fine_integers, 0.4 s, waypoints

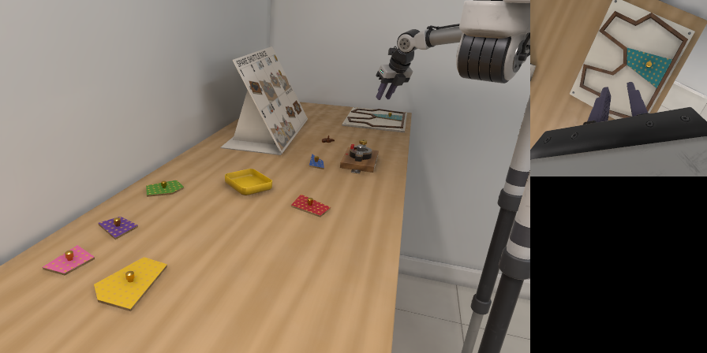R 543 -582 909, 33 -31 -89, -69 -72 -1, 30. Base. Camera 259 989 1217, 40 -83 -39, -90 -44 2
54348,-58201,90856,26955,-10860,6418,2963,0,0,0

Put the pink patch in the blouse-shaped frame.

58003,-41640,91285,28345,-7816,7071,2963,-13,-23,-1
